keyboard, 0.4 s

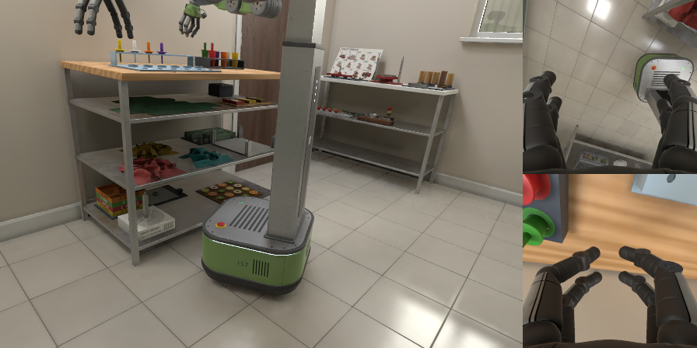R -405 -72 1938, -29 94 18, -51 1 -86, 22, tips 19 -19 146, 18 19 146, -18 19 147, -18 -19 147. L -416 -24 956, 0 100 0, 29 0 96, 126, tips 18 74 147, 18 -74 147, -18 -74 147, -18 74 147. Base. Camera 962, 2 34 94, 100 -7 0

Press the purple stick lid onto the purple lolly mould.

R> a39 f9 s87
